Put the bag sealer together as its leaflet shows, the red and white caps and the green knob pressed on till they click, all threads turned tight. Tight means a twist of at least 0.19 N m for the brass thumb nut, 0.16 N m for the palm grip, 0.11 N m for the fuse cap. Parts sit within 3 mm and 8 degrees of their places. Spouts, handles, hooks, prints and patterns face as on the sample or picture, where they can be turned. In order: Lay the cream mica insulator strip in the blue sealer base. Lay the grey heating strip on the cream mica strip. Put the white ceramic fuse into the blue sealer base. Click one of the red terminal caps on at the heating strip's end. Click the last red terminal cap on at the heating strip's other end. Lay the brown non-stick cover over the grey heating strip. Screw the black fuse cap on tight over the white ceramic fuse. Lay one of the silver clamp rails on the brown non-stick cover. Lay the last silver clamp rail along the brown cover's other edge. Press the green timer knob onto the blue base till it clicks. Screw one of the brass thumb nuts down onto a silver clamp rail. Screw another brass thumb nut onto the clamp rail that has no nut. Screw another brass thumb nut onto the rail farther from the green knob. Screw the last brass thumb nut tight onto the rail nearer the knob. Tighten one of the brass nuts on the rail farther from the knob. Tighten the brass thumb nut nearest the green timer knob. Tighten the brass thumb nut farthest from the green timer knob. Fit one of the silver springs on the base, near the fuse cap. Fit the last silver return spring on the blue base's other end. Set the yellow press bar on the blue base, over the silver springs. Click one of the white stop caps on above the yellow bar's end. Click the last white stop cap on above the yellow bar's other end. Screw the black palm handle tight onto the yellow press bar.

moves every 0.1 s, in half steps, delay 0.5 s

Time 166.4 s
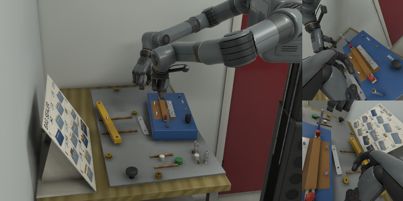C526 R499679648506600498454501411027t517516608i527576609m506544575r487540567e580613722 L516664597499600492511492401012t517474607i526434609m506456575r487460566e563584509

R503554460500474500500 L483496451504450502500
R503540484500486500500 L490498469501466503500
R502518496
L499500502
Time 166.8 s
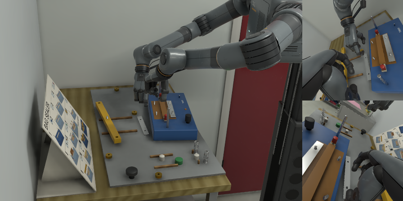C526 R500690628508600501488502401027t517516608i527576609m506544575r487540567e567619705 L510660582501600497560497420012t517474607i526434609m506456575r487460566e576582498

L499500502500500500500
hold
hold
hold
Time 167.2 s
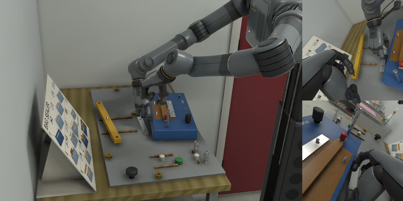C526 R501701620508600503506502400027t517516608i527576609m506544575r487540567e561622690 L507659573500600500583500444012t517474607i526434609m506456575r487460566e584584494

L503500499
hold
L500500500
hold
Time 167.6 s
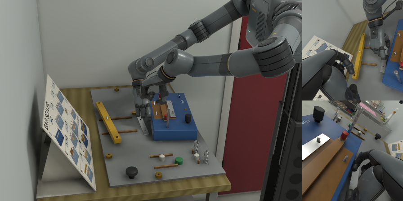C526 R501701620508600502506502400027t517516608i527576609m506544575r487540567e561622689 L507659573500600500583500444012t517474607i526434609m506456575r487460566e584584494

hold
R498512499498498499500
R498526499
R499530497
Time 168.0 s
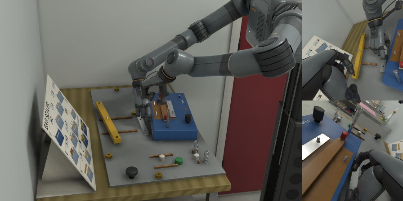C526 R501701620508600502505502400027t517516608i527576609m506544575r487540567e561622690 L507659573500600500583500444012t517474607i526434609m506456575r487460566e584584494

R501528498
R500520500
R500512500
R494504499
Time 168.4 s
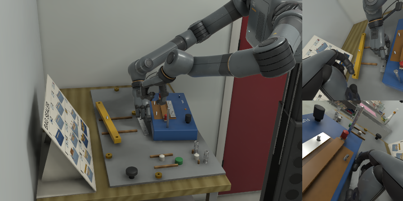C526 R501704620509600502506501400027t517516608i527576609m506544575r487540567e561623687 L507659573500600500583500444012t517474607i526434609m506456575r487460566e584584494

R486500496
R482500496
R480500495i500501500
R480500495
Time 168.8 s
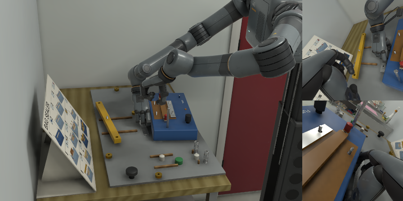C526 R500708620509600502506501400027t517516608i527576609m506544575r487540567e561624684 L507659573500600500583500444012t517474607i526434609m506456575r487460566e584584494

R484500497
R494496499
R504494502
hold
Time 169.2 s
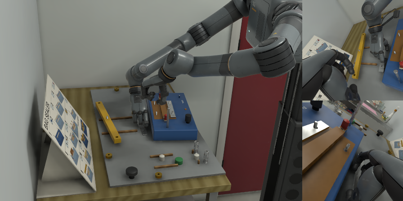C526 R498708619509600502506501400027t518516608i527575609m506544575r487540567e560623681 L507659573499600500583500444012t517474607i526434609m506456575r487460566e584584494

hold
hold
hold
R501486498499502502500t500505500i500495500
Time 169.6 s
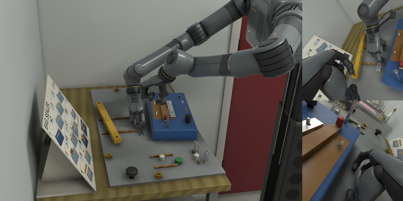C526 R495708619508600502506501400027t518516608i527576609m506544575r487540567e558622677 L507659573500600500583500444012t517474607i526434609m506456575r487460566e584584494

R500472500499508502500
R499466502502526501500i500495500e511496553
R498464499504546502500t500503500i500495500
R498466499503558503500i500496500
R498468495503562503500t500502500i500497500
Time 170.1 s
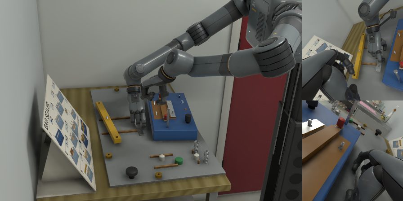C526 R495708619508600502506501400027t518516608i527576609m506544575r487540567e558622678 L507659573500600500583500444012t517474607i526434609m506456575r487460566e584584494

R499470493503564503500t500502500
R497474492504564502500t500499500
R495480491504566502500t500503499i500495498m500500499r500500499
R492486490505566502500t500501500i500499500m500500501r500501500
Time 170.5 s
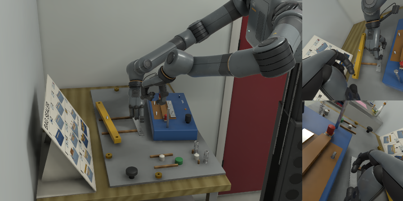C526 R495701619507600502487503401019t518521608i526570609m506544575r487540567e561622689 L507659573500600500583500444012t517474607i526434609m506456575r487460566e584584494

R491496491506564501500t500503499i500498499m500500499r500500499
R493506492504564500500t499501500i500502501m500500501r500500501
R494520495505566498500
R495532496507564499500
